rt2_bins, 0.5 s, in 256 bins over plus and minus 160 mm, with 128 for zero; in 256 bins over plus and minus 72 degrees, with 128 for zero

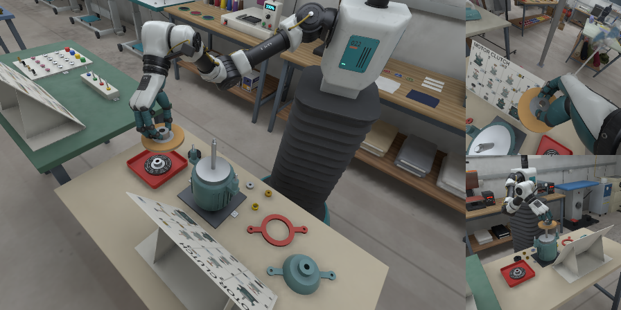R 560 -445 363, 7 32 -95, 98 -21 0, 25, tips 14 27 124, 24 66 125, 5 68 125, -10 43 56, -22 42 51. Base. Camera 950 -139 770, -67 -19 -71, -35 93 8

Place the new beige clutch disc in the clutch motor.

0 127 129 129 128 128 128 228 128 128 128 128 128 128 128 128 128 128 128 128 128 128 128 110 226 118
